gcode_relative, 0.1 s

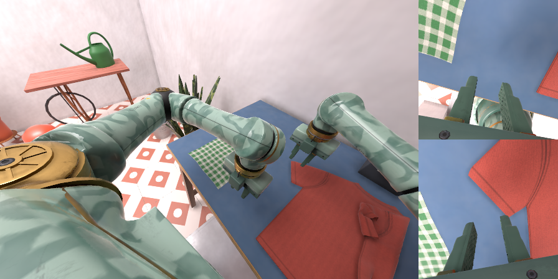R 591 -11 892, 0 1 -100, -21 -98 -1, 32. L 359 95 899, 0 1 -100, -17 -99 -1, 30. Base. Head 39 46. Camera 161 51 1298, 54 44 -72, 63 -78 0

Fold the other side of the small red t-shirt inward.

T1 G91 G1 X8.0 Y-2.5 Z-3.7 A-0.1 B-0.1 C-0.5 S31.6
T2 G91 G1 X-4.2 Y-17.0 Z-4.1 A-0.1 B0.2 C-1.2 S29.6
